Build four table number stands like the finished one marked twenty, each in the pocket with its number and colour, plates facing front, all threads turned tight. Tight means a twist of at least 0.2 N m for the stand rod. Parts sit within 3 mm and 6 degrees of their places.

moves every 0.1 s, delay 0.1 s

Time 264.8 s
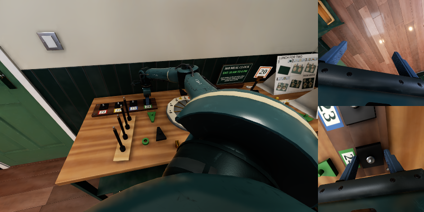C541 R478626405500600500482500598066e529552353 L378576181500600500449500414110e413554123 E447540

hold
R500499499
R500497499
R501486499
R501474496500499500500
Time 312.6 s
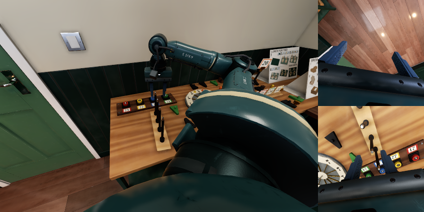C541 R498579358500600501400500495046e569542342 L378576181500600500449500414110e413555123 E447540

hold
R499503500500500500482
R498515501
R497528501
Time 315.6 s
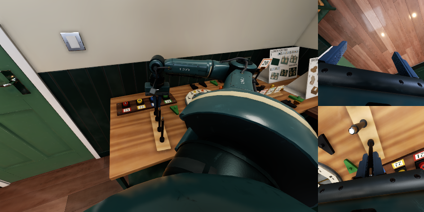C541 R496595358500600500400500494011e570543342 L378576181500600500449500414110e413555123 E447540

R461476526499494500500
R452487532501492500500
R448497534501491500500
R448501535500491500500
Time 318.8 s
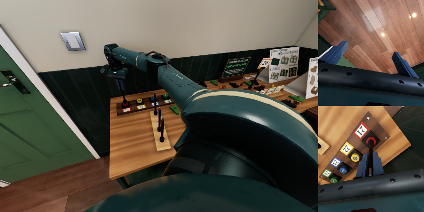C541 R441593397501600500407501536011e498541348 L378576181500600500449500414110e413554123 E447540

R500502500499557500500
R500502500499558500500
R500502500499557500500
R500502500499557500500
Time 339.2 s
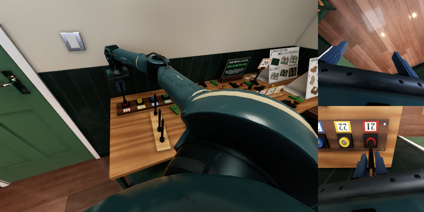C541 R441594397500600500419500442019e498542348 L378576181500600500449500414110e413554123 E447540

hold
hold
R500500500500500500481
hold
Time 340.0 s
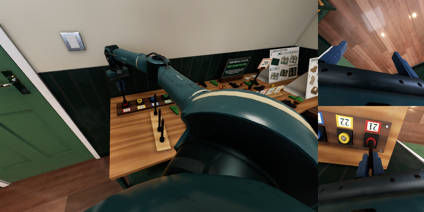C541 R441594397501600500423500436011e498542348 L378576181500600500449500414110e413554123 E447540

R500500500499551500500
R500500500499558500500
R500500500500559500500
R500500499499560500500
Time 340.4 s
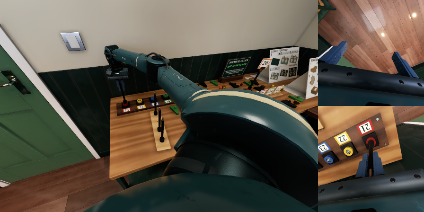C541 R441594397501600500400501496011e498542348 L378576181500600500449500414110e413554123 E447540

R500500500499559500500
R500500500499560500500
R500500499499560500500
R500500499499559500500
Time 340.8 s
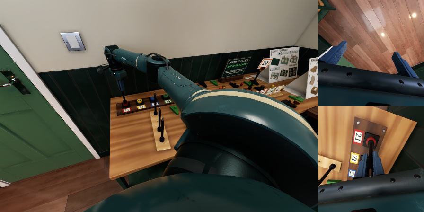C541 R441594397501600500435501576011e498542348 L378576181500600500449500414110e413554123 E447540

R500500500499559500500
R500500500499559500500
R500500499499560500500e500497501
R500500499499560500500
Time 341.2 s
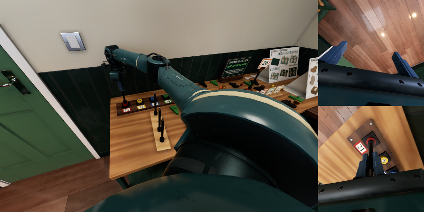C541 R441594397501600500519500598011e498542348 L378576181500600500449500414110e413554123 E447540

R500500500499560500500
R500500500499559500500
R500500500499559500500
R500500500499559500500
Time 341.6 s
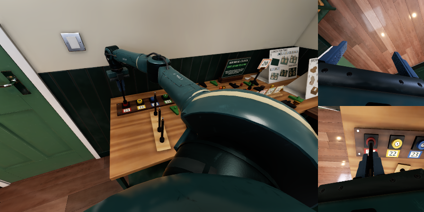C541 R441595397501600500589500546011e498542348 L378577181500600500449500414110e413555123 E447540

R500500500499560500500
R499500500499560500500
R500500500499559500500
R500500500499559500500
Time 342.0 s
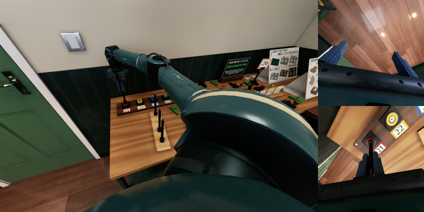C541 R441595397500600500591499460011e498542348 L378577181500600500449500414110e413555123 E447540

R500500500499559500500
R499500499499560500500
R499500499499560500500
R500500500499559500500
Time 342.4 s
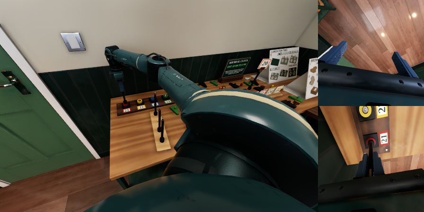C541 R441595397501600500525500403011e498542348 L378577181500600500449500414110e413555123 E447540

R500500500499550500500
R500500500500527500500
R500500500500508501500
hold
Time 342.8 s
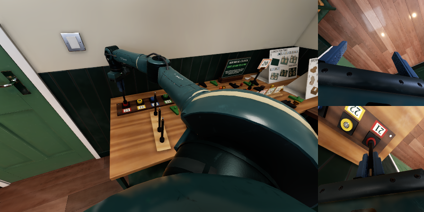C541 R441595396501600500459501409011e498542348 L378577181500600500449500414110e413555123 E447540

hold
R499500500500500500510
R499500500500500500508
hold
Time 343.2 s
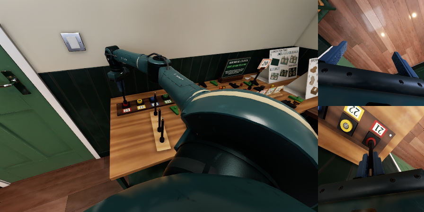C541 R441595397500600500458500409013e498542348 L378577181500600500449500414110e413555123 E447540

hold
R500500500500490500500
R500500500500468500500
R500500500500449501500
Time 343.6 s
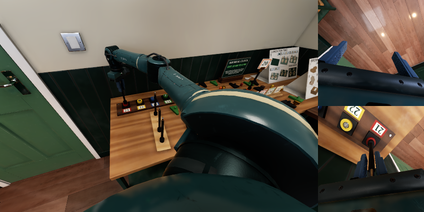C541 R441595397500600500463500407019e498542348 L378577181500600500449500414110e413555123 E447540

R500500500500442501500
R500500500501441501500
R500500500501441500500
R501500500501440500500
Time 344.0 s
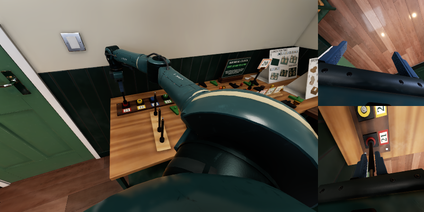C541 R441595396500600500543500410019e498542348 L378577181500600500449500414110e413555123 E447540

R500500500501440501500
R500500500500440501500
R500500500500441500500
R499500500501441500500
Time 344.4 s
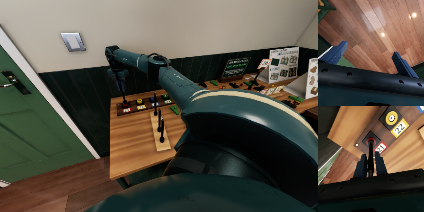C541 R441595397500600499597500478019e498542348 L378577181500600500449500414110e413555123 E447540

R500500500501441501500
R500500500501440501500
R500500500500440501500
R500500500500441500500
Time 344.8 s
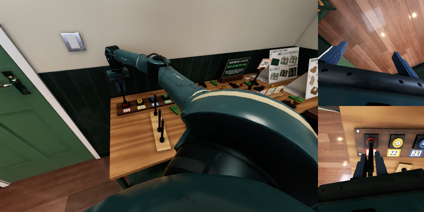C541 R441595396500600500578500562019e498542348 L378577181500600500449500414110e413555123 E447540

R500500500501441500500
R500500500501441501500
R500500500500440501500
R500500500500440501500
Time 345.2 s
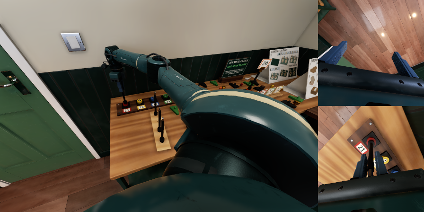C541 R441595396500600500501500600019e498542348 L378577181500600500449500414110e413555123 E447540

R500500500501441501500
R500500500501440500500
R500500500501440500500
R500500500500441500500
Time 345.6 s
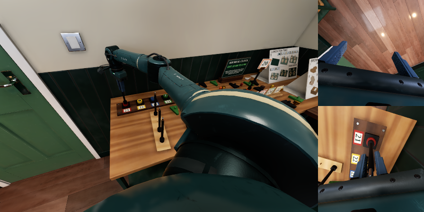C541 R441595396500600500422500562019e498542348 L378577181500600500449500414110e413555123 E447540

R501500500500441501500
R500500500500441501500
R500500500501441500500
R499500500501450500500
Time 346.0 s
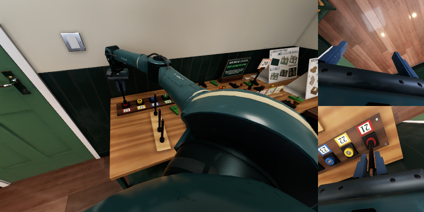C541 R441595397500600499403500478019e498542348 L378577181500600500449500414110e413555123 E447540

R500500500500473500500
R500500500
R500500500500499500500
hold
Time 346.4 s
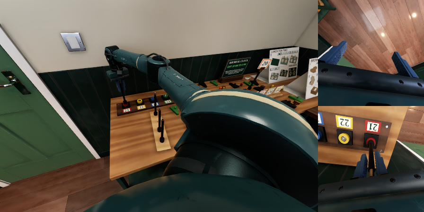C541 R441595396500600500423500436019e498542348 L378577181500600500449500414110e413555123 E447540

hold
R500500500500500500481
hold
hold
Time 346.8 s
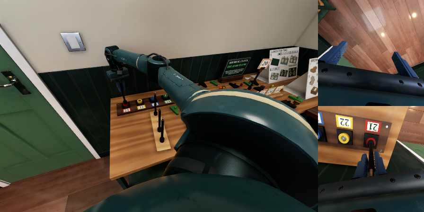C541 R441595396500600500423500436013e498542348 L378577181500600500449500414110e413555123 E447540

hold
R500500500500510500500
R500500500500533500500
R500500500499551500500
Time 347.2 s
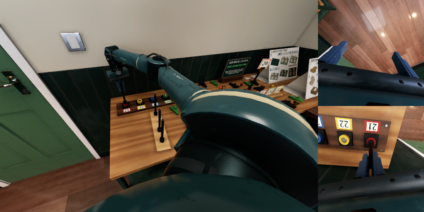C541 R441595396501600500416501446011e498542348 L378577181500600500449500414110e413555123 E447540

R500500500499558500500
R500500500500559500500
R500500500500559500500
R500500500499559500500
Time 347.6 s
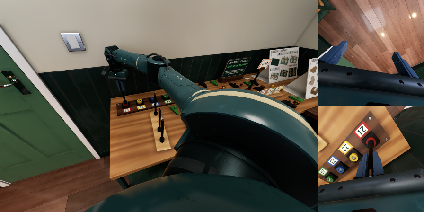C541 R441595396501600500404501530011e498542348 L378577181500600500449500414110e413555123 E447540

R500500500499559500500
R500500500499559500500
R500500500499560500500
R500500500499560500500
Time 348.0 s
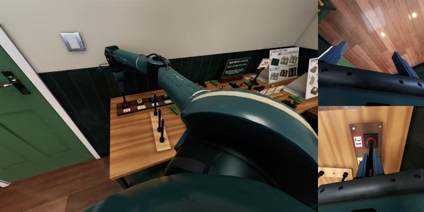C541 R441595397501600500464500593011e498543348 L378577181500600500449500414110e413555123 E447540

R500500499500559500500
R500500499499559500500
R500499500499560500500e499497499
R500499500499559500500
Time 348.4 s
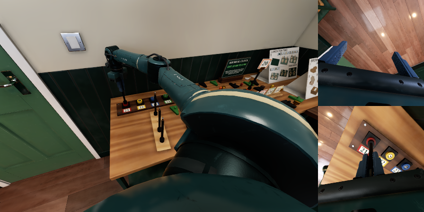C541 R441595397500600500550500586011e498543348 L378577181500600500449500414110e413554123 E447540

R500499500499559500500
R500499500499560500500
R499500499499559500500
R499500499499559500500
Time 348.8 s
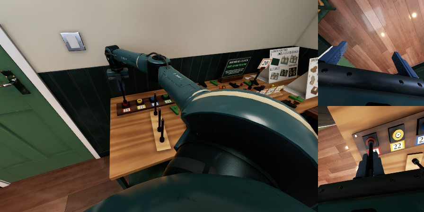C541 R441595397500600500599500515011e498542348 L378576181500600500449500414110e413554123 E447540

R499499499499559500500
R500499500499559500500
R500499500499559500500
R500499500499560500500
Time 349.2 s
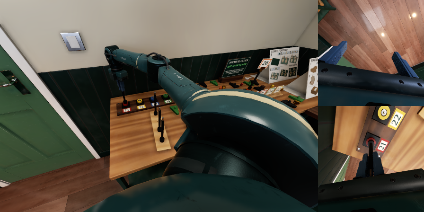C541 R441595397501600500574499432011e498542348 L378576181500600500449500414110e413554123 E447540

R500499499499560500500
R500499499500559500500
R500499500499559500500
R500499500499550500500
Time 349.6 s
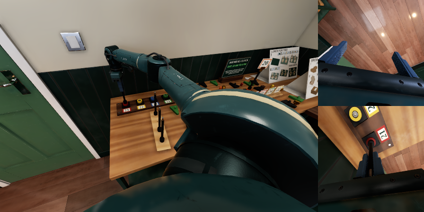C541 R441595396501600500493500400011e499542348 L378576181500600500449500414110e413554123 E447540

R499499500500528500500
hold
R500499500500501501500
hold
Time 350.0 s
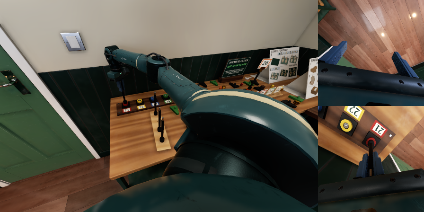C541 R441595396501600500459500409011e498542348 L378576181500600500449500414110e413554123 E447540

hold
R499499500500500500510
R499499500500500500508
R500499500
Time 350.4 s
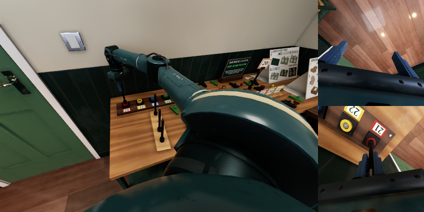C541 R441595396501600500458500409017e498542348 L378576181500600500449500414110e413554123 E447540

hold
R500501500500491501500
R500500500500470501500
R500500500500452500500
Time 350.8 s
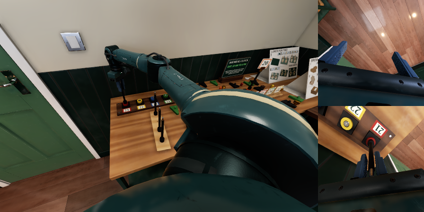C541 R441595396500600500469500405019e498542348 L378576181500600500449500414110e413554123 E447540

R500500500500446500500
R500500500501445500500
R500500500501445501500
R500500500500445501500
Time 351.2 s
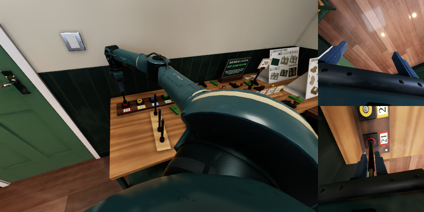C541 R441595396500600500547500412019e498542348 L378576181500600500449500414110e413554123 E447540

R500500500500444500500
R500500500501445500500
R500500500501445501500
R500500500500445501500
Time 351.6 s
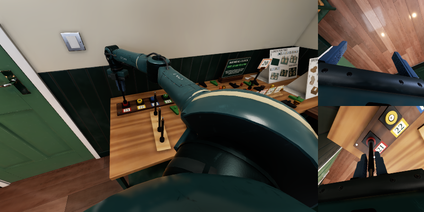C541 R441595396500600500597500476019e498542348 L378576181500600500449500414110e413554123 E447540

R500500500500445500500
R500500500501445500500
R500500500501445501500
R500500500500444501500
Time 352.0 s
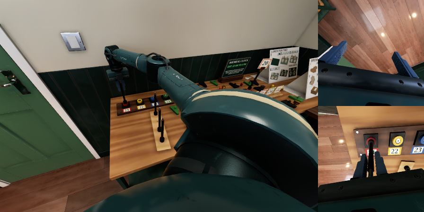C541 R441595396501600500583500556019e498542348 L378576181500600500449500414110e413554123 E447540

R500500500500444501500
R500500500501445500500
R500500500501445500500
R500500500500444501500
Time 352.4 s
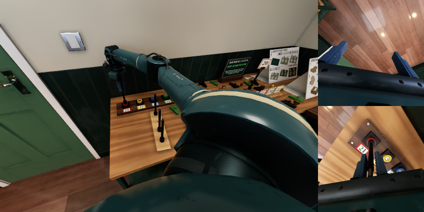C541 R441595396501600500514500599019e498542348 L378576181500600500449500414110e413554123 E447540

R500500500500445501500
R500500500501445500500
R500500500501445500500
R500500500500445501500
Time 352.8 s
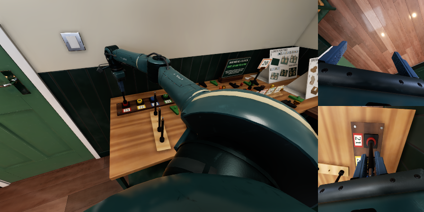C541 R441595396501600500436500577019e498542348 L378576181500600500449500414110e413554123 E447540

R500500500500444501500
R500500500500453500500
R500500500500475500500
R500500500500492500500
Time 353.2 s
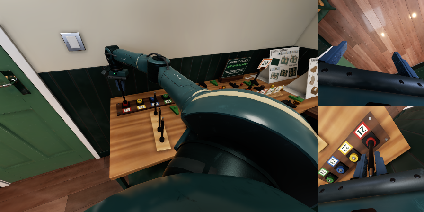C541 R441595396500600500401500515019e498542348 L378576181500600500449500414110e413554123 E447540

hold
hold
R500500500500501500481
hold
hold
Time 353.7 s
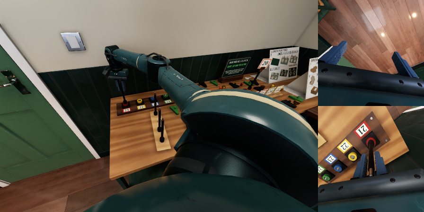C541 R441595396500600500401500513017e498542348 L378576181500600500449500414110e413554123 E447540

hold
R500500500500508500500
R500500500500528500500
R500500500500546500500
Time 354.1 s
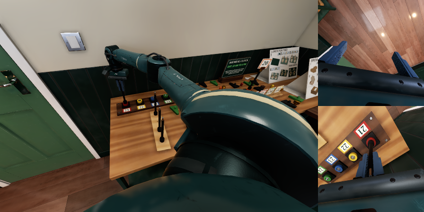C541 R441595396500600500402500518011e498542348 L378576181500600500449500414110e413554123 E447540

R500500500500552500500
R500500500499552499500
R500500500499553499500
R500500500500553500500
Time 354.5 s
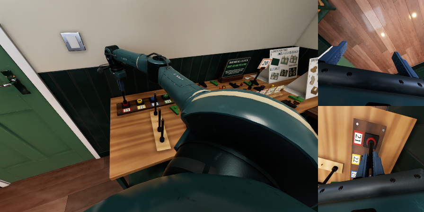C541 R441595397500600500439501579011e498542348 L378576181500600500449500414110e413554123 E447540

R500500500500553500500
R500500500499553499500
R500500500499553499500
R500500499499553500500
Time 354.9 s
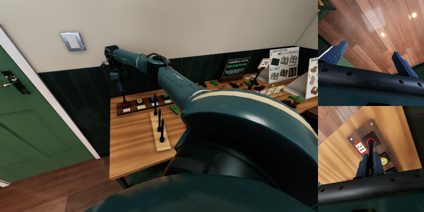C541 R441595397501600500514500599011e498542348 L378576181500600500449500414110e413554123 E447540

R501500499499553500500e501496501
R500500499499553500500
R500500499499553500500
R500500500499545500500
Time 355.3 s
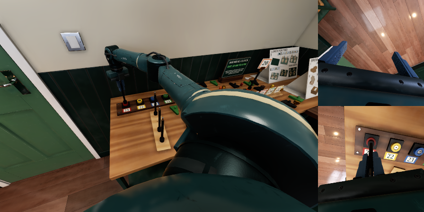C541 R441595397500600500581500559011e498541348 L378576181500600500449500414110e413554123 E447540

R500500500499526500500
hold
hold
R500500500499500501537
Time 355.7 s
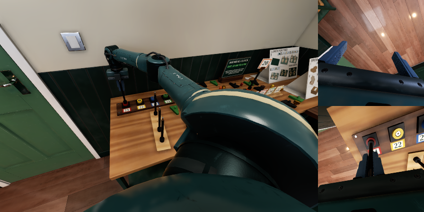C541 R441595396501600500598499521011e498541348 L378576181500600500449500414110e413554123 E447540

hold
hold
hold
hold
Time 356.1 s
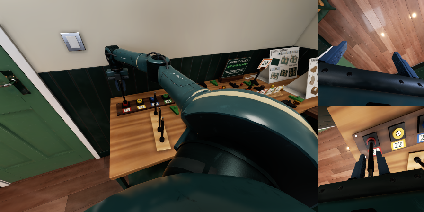C541 R441595396500600499598500522031e498541348 L378576181500600500449500414110e413554123 E447540

hold
R500500500501500500500
R500500502507501501500
R500501504515501503500
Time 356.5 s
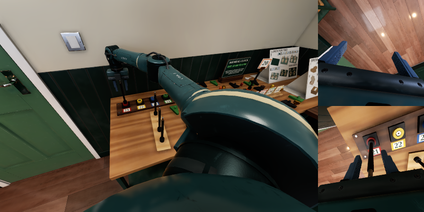C541 R441595396500600500598500521048e499541348 L378576181500600500449500414110e413554123 E447540

R499502505522501505500
R499501506527501506500
R499504506531501507500
R499511503534501507500
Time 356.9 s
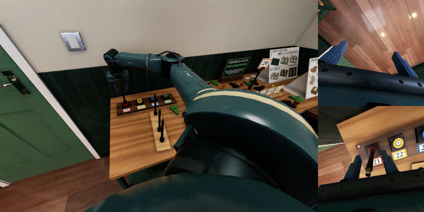C541 R441596399494595530598500520048e513541352 L378576181500600500449500414110e413554123 E447540

R499518501534500507500
R499521500531500507500
R499524499525500506500
R498529499513500503500
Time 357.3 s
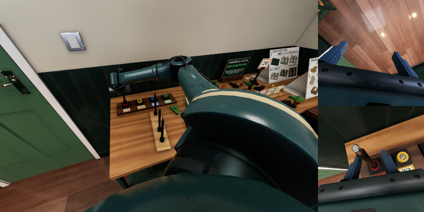C541 R441603399486568572598500520048e521545354 L378576181500600500449500414110e413554123 E447540

R499532499504500501500
R500529500
R501521501
R500510500
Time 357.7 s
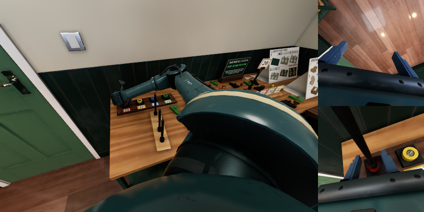C541 R441615399484559579598500520048e518552353 L378576181500600500449500414110e413554123 E447540

R500502500
R500500500
hold
R500500500500500500461
R500501499
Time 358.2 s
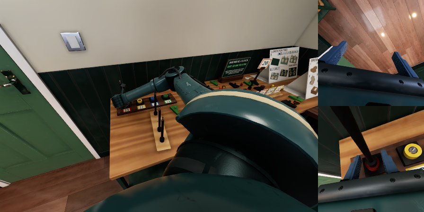C541 R441618399484559579598500520048e518554353 L378576181500600500449500414110e413554123 E447540

R500501498
hold
hold
hold
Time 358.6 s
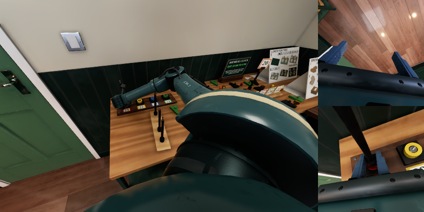C541 R441618398484559579598500520024e518554353 L378576181500600500449500414110e413554123 E447540

R500500500500503500500
R501500499500506500500
R501500499500507500500
R501500499500508500500
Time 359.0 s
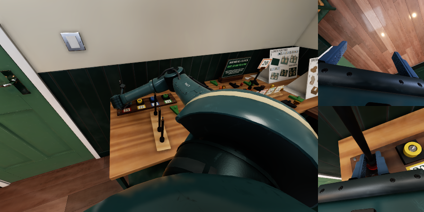C541 R441618398487559580599500516024e516554352 L378576181500600500449500414110e413554123 E447540

R501500499499509500500
R501500499499508500500
R501500499500506500500
R501500499500505500500
